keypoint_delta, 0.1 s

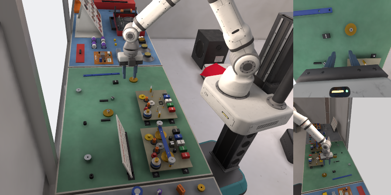R -17 648 957, 2 100 -1, 96 -2 26, 41. Base. Camera 730, 7 63 77, 99 -10 0

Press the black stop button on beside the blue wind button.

R460512521498500499498501500 B500500500
